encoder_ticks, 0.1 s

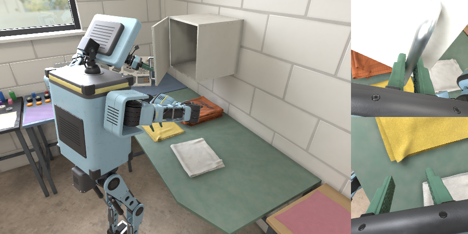R joints 81 24 -97 119 -124 93 30, 347 -69 121, 23 -9 -97, 89 -37 25, 50. L joints 106 49 -78 125 -113 47 41, 461 58 458, 59 -67 -45, -75 -66 0, 14. Torso joints 512. Base. Camera -531 -928 950, 67 53 -52, 62 -79 -1
2970,2316,949,3403,641,3107,2387,50,3249,2606,1155,3474,759,2588,2514,14,512,0,0,2048

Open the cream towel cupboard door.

2970,2315,949,3401,642,3107,2387,50,3249,2605,1156,3470,763,2591,2516,0,512,0,0,2048
